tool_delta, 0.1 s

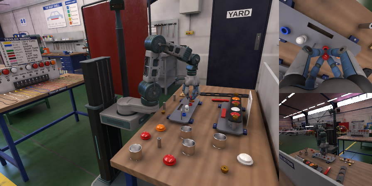R 325 439 1035, 0 100 0, 74 0 67, 17, tips 0 -18 156, 18 0 157, 0 19 156, -18 0 156. Base. Camera 524, -2 35 94, 100 7 0

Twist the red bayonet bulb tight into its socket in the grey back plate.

R500500514500500500485t500517491i473500483m500474484r526500484
